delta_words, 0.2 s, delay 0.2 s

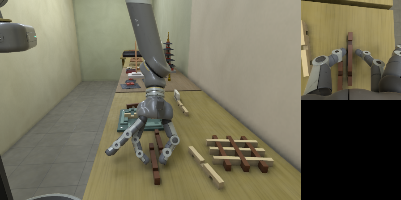R 10 340 486, -2 84 -55, -100 -6 -6, 26, tips 0 -26 176, 30 125 157, 0 24 178, -30 125 157. Camera 378, 0 32 95, 100 0 0

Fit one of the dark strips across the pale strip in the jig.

R down 9 tipaway 0 open 1t500500500i500500500r500500500
